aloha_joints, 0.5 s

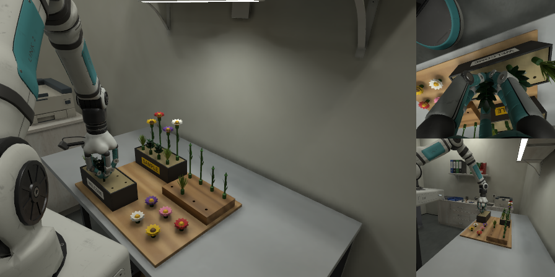R joints -37 41 100 0 38 37, 497 327 110, 0 0 -100, 100 0 0, 6, tips 0 -11 147, 11 -3 147, 7 9 147, -7 9 147, -10 -3 147. Torso joints 748. Camera -31 -311 589, 82 40 -41, 46 -89 4
[-0.640, 0.717, 1.754, 0.002, 0.668, 0.640, 0.04, 0.000, -0.011, 0.147, 0.011, -0.003, 0.147, 0.007, 0.009, 0.147, -0.007, 0.009, 0.147, -0.010, -0.003, 0.147, 0.748]

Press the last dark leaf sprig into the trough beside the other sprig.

[-0.640, 0.777, 1.742, 0.001, 0.622, 0.640, 0.10, 0.000, 0.011, 0.132, -0.018, 0.006, 0.124, -0.010, -0.018, 0.124, 0.010, -0.014, 0.125, 0.021, 0.005, 0.123, 0.747]
